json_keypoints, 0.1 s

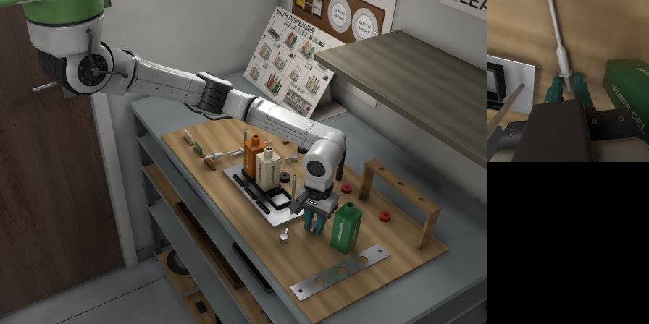R 788 -238 26, 3 2 -100, 42 -91 -1, 23. Base. Camera 154 -934 950, 41 68 -61, 86 -51 0
{"arm": {"points": [784.3, -240.7, 145.8, 778.9, -218.8, 26.0, 797.0, -257.6, 25.8]}, "base": [0.0, 0.0, 0.000]}

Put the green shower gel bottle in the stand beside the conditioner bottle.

{"arm": {"points": [784.4, -240.6, 155.4, 779.1, -218.8, 35.6, 797.2, -257.6, 35.4]}, "base": [0.1, 0.0, 0.000]}
